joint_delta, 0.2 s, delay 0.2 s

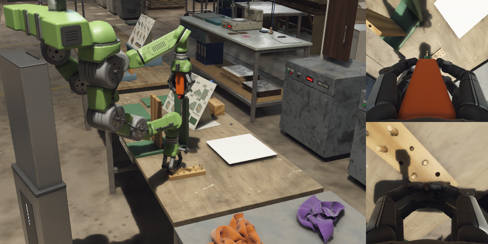R joints -23 1 43 37 150 97 -33, 495 -29 21, 1 0 -100, -89 -45 0, 3, tips 19 -10 130, 18 9 130, -18 6 129, -18 -6 129. L joints -17 31 71 11 119 149 -105, 598 36 382, 0 0 -100, 48 -88 0, 35, tips 19 25 145, 18 -26 146, -18 -25 146, -18 26 146. Torso joints 833. Base. Camera -519 -1417 988, 57 73 -39, 79 -61 0

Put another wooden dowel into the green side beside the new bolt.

R500493509505496509496497t500508495i500486492m500488493r500511493 L500500502499499501499485t499469486i501543478m501543476r501457477 B500500500
